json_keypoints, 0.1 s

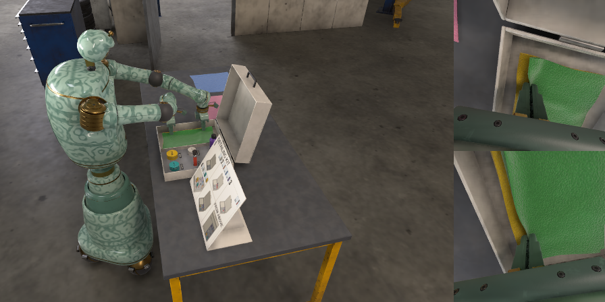R 397 126 33, 0 0 -100, 0 -100 0, 2. L 588 124 33, 1 0 -100, 0 -100 0, 2. Base. Camera 277 -1520 1160, 21 76 -61, 97 -26 1
{"right": {"points": [397.6, 126.2, 152.9, 397.2, 136.8, 32.9, 397.1, 114.6, 33.0]}, "left": {"points": [586.8, 124.1, 152.6, 587.5, 113.3, 32.6, 587.6, 135.4, 32.6]}, "base": [0.0, 0.0, 0.000]}

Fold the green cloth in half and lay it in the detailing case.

{"right": {"points": [397.1, 126.3, 152.4, 396.8, 143.9, 32.3, 396.6, 107.7, 32.5]}, "left": {"points": [586.3, 124.2, 152.9, 587.1, 106.4, 32.9, 587.2, 142.6, 33.0]}, "base": [0.0, -0.2, 0.000]}
